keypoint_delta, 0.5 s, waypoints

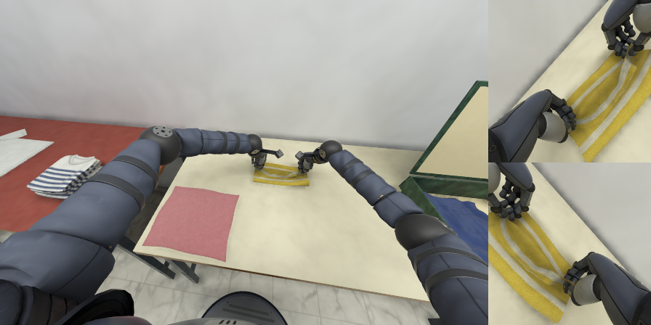R 279 580 516, 1 99 -10, -12 10 99, 0, tips 17 45 121, 21 59 125, 4 58 124, -13 54 121, -28 57 109. L 78 579 542, -3 100 -9, -39 -10 -91, 0, tips 17 -45 121, 21 -59 125, 5 -56 124, -13 -53 122, -27 -55 109. Base. Head 10 45. Camera 615, 0 71 71, 100 0 0

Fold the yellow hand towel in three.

R499500497503500487498502524t498484503i500505500m500506501r500510500l500509500 L500501501495499489509501521t498516503i500496500m499493501r500489500l500490500
